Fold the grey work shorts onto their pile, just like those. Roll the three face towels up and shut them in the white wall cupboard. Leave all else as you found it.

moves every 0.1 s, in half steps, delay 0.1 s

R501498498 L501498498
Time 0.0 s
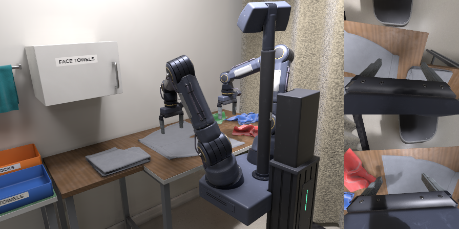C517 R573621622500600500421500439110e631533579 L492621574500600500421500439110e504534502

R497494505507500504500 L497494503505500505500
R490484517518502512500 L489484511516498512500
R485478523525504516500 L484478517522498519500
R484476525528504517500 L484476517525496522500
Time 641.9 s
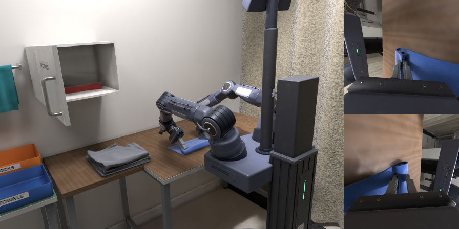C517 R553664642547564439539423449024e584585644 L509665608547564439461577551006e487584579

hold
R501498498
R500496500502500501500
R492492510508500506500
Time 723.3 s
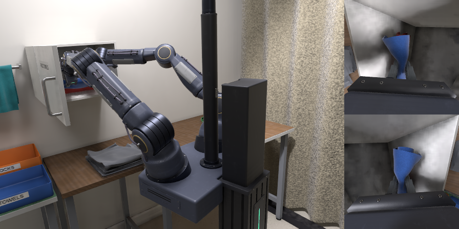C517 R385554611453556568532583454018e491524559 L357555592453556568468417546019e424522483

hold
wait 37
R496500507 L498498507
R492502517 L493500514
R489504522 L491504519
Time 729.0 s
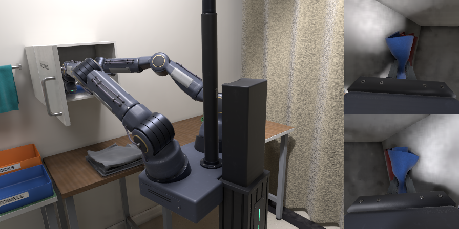C517 R380566618453556568532583454018e485532562 L352566598452556568468417546019e421530490

L505500496
hold
hold
R505494496500500500509 L505494496498500499509
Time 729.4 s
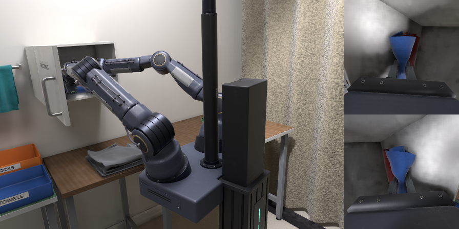C517 R381567617453556568532583454019e486532562 L353567598453556568468417546019e421530490

R507488494498500499519 L505488496498500499519
R507486494 L505486496
R505488496500500500528 L505486496500500500523
R503488497500500500500 L505488496
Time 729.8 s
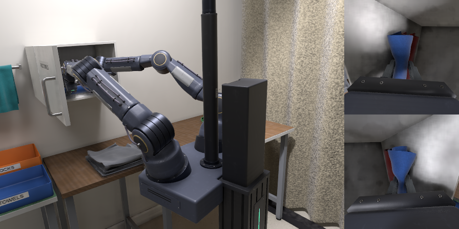C517 R381565617453557568532582453030e486531561 L353565597453557568468418547047e421529490

R503488497500500500526 L505490496499500498509
R503492497 L505492496
R505498495498500499500 L505494496
L503496497498500501500
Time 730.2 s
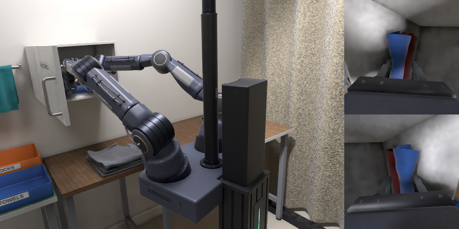C517 R381563616453557567533582453056e486531561 L354563597454557567467418547056e422529490

R503496497
hold
R503498497 L503498497
R509496489 L510494491
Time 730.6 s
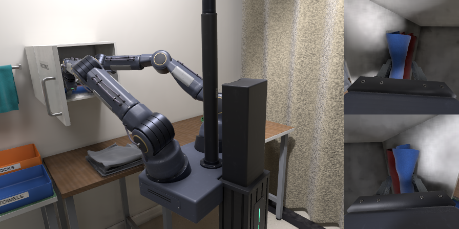C517 R381563616454558567533582452056e486531561 L354563597453558567467419548056e422529490

R516492481 L516490481
R521488478e517482502 L518488476
R521486478e515484502 L518488476
R519488480 L517488479
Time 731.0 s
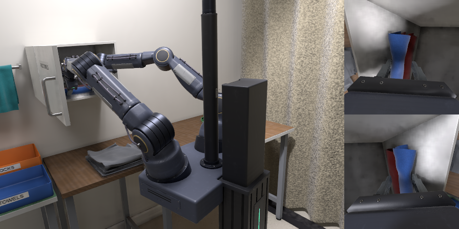C517 R384562612453558567533582453056e490526561 L356562593453558567467418548056e423524485

R518486481 L518486481
R518484481 L518484481
R518484481 L518482481
R518482481 L518482481
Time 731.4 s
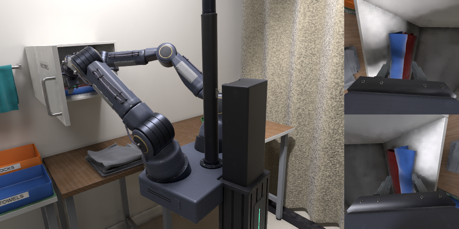C517 R388559608453558567533582452056e493522560 L360559589453558567467418547056e425520481

R516482483 L516482483
R511486489 L511486489
hold
hold
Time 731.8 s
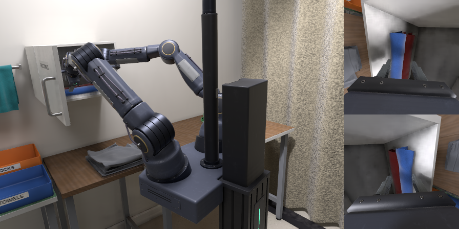C517 R389556606453558567533582453056e495520559 L361556587453558567467418548056e427518478

hold
R506504498500500500460 L505504496502500501460
R507508494502500499460 L509508494502500501460
R509512494502500501460 L508512492500500500460
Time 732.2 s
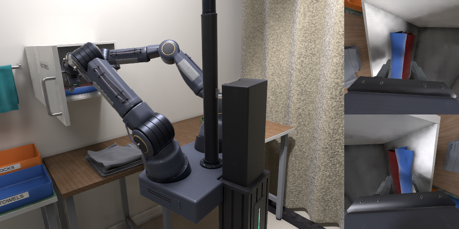C517 R390558606454558567533582453056e495520559 L362558586453557567467418547056e427517477

R506512492 L507512494500502500500
R507512494 L507512494
R505512495500500500460 L507512496502500501460
R505512496 L505512496
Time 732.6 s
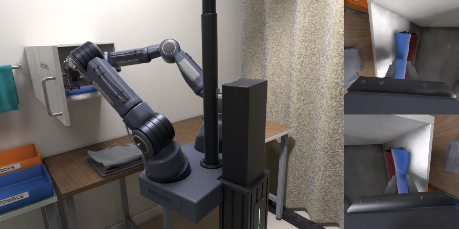C517 R391560605453557568532582453016e496519558 L363560585453557568468418547016e427517476

R505514496 L506514498
R504514499 L503512497
R504512499 L504512499
R503514497502500501500 L501512498
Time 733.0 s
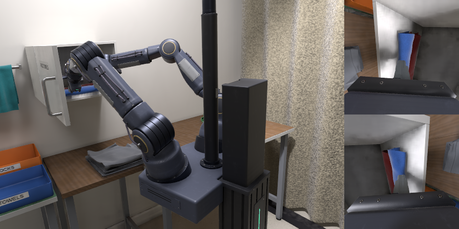C517 R391563604453557568532582453000e496519558 L363563585453556568468417546000e427517476

R503514497 L504514499
R501514498 L504514499501500502500
R502512499 L504514499
R504508501
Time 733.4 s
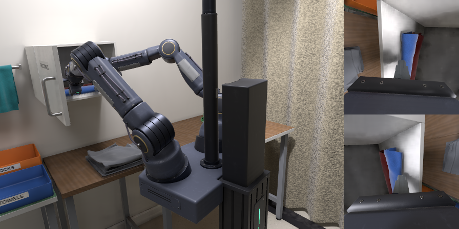C517 R391567604453556568532583454000e496519558 L363567585453556568468417546000e427517477

hold
hold
hold
R497500505 L500502506
R492502510 L495504512
